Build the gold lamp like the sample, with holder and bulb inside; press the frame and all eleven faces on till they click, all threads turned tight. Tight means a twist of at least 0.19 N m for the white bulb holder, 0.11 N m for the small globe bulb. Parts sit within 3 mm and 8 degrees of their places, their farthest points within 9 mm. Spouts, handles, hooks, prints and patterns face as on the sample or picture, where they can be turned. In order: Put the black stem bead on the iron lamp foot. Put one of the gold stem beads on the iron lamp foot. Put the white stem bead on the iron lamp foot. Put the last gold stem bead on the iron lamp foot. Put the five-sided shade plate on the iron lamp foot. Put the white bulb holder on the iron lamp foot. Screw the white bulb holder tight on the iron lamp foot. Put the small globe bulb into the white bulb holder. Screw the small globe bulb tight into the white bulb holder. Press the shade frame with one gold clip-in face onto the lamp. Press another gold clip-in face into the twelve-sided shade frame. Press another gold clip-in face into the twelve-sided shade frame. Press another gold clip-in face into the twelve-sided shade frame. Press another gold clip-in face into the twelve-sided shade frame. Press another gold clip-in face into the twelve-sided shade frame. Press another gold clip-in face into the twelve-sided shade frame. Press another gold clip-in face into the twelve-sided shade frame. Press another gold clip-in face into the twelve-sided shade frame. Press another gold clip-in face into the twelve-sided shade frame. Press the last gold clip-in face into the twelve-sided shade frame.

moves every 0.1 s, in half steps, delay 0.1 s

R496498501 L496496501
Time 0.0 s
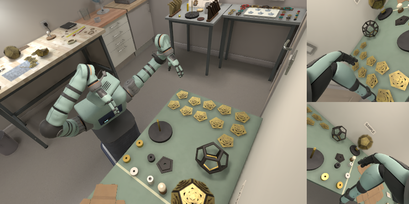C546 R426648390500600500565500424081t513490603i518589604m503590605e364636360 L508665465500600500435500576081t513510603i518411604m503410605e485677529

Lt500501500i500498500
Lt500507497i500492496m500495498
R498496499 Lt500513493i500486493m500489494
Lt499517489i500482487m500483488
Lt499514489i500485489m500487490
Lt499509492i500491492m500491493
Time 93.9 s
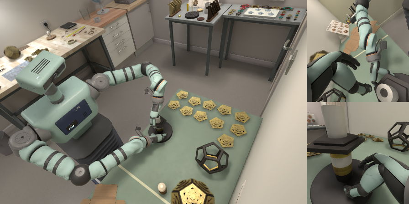C546 R475724394509570571599498489039t516507603i513579604m505537562e391677322 L475683386500600500530500595054t513494604i518428605m503428605e465659477

Ri497501500 L499506387498490499500
L499510389498488499500e516524396
Rt495500500 L501516390499486498500
L501522390499486498500
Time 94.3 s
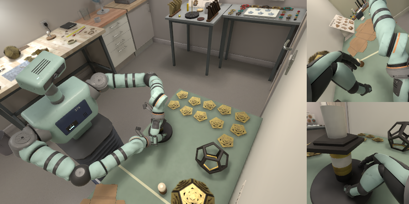C546 R474724394509570571599498489038t516507604i513580604m505537562e391677322 L475685361499600501523500597054t513494604i518428605m503428605e471663454

Rt495499499 L500524392498486499500
Rt495498499 L500528394498488499500
Ri496501499 L500534394499490498500
L499540396499490498500
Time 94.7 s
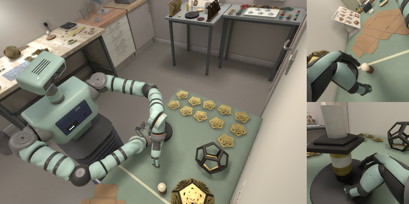C546 R475724394509570571599498489039t516507603i513579604m505537562e391678322 L475691337499600501514499599054t513494604i518428605m503428605e469666432

L501546402496492499500
Ri496502499 L501550417496494499500
Rt495498500 L499542448
L499526475499498498500
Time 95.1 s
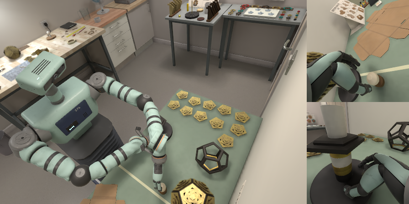C546 R475724394509570571599498489039t516506603i513579603m505537562e391678322 L475701317499600500509500600054t513494604i518428605m503428605e462668411

L502514494
Rt494497500
L501500502
Ri496502500
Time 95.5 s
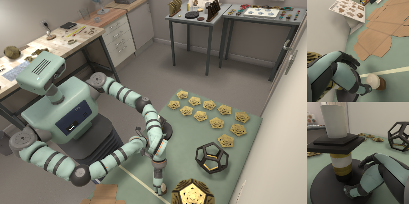C546 R474724394509570571599498489039t516507603i513580603m505537562e391678322 L475704315500600500508500600054t513494604i518428605m503428605e460669408

L499500502
Rt494496500 L499508502
L501518502500498500500
L501530502
Rt494495500 L501540502
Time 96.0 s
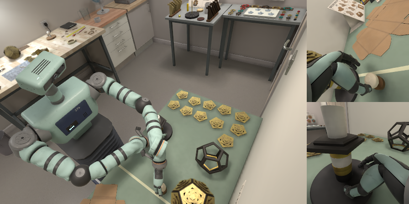C546 R475724394509570571599498489039t516506603i513579604m505537562e391678322 L475707316500600500507500600054t513494604i518428605m503428605e459670408

L501542504
L499534502
Rt494494500i497503499 L499524502
L499516502
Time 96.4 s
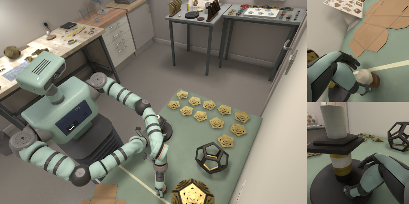C546 R475724394509570571599498489039t516506603i513579604m505537562e391678322 L475715316500600500507500600054t513494604i518428605m503428605e458674408

Rt493493500i496504499 L499508502
Rt495493499
Rt495492499
Lt500496500i500503500m500503500
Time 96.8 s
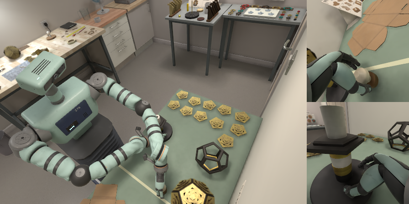C546 R475724394509570571599498489039t516506603i513579604m505537562e391677322 L475717316500600500507500600054t513494604i518428605m503428605e458676408

Rt493492499 Lt500494500i500505500m500505500
Rt493492499i496504498 Lt500494500i500505500m500505500
Rt493491499 Lt500495500i500505500m500505500
Rt494490498 Lt500495500i500505500m500505500
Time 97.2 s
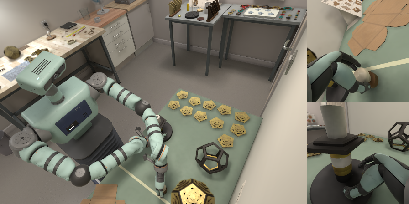C546 R475724394509570571599498489041t516504603i513579604m505537562e391678322 L475717316500600500507500600044t513489604i518433605m503433605e458676408

Rt494489498i496505499 Lt500496500i500505500m500505500
Rt493489498 Lt500496500i500505500m500505500
Lt500496500i500505500m500505500
Rt494493499 Lt500501500i500505500m500505500
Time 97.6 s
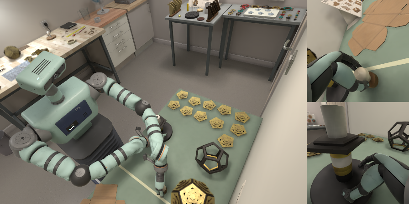C546 R474724394509570571599498489046t515499602i513580603m505537562e391678322 L475717316500600500507500600034t513485604i518438605m503438606e458676408

Lt500498500i500501500m500501500
Rt494494499 Lt500493499i500502499m500501499
Rt494495499i496505499 Lt500487498i500504499m500501499
Li500505499m500503499
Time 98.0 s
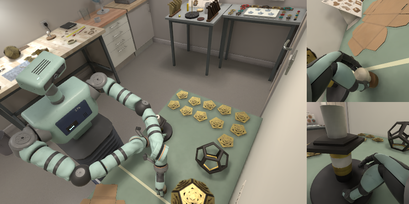C546 R475724394509570571599498489047t515499602i513580603m505537562e391678322 L475717316500600500507500600033t513485604i518440605m503439606e458675408

Rt494496499 Li500507499m501505499
hold
Rt494497499 Lt501490498
Lt501489498
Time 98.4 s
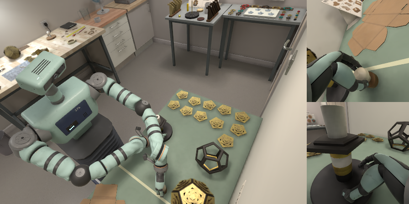C546 R474724394509570571599498489046t515499602i513580603m505537562e391678322 L475717316500600500507500600032t513484604i518440605m504439606e458676408

hold
Rt495498499 L500492500
L499484502
Rt495499500 L500462506499498502500
Rt495500500 L502442515499494502500
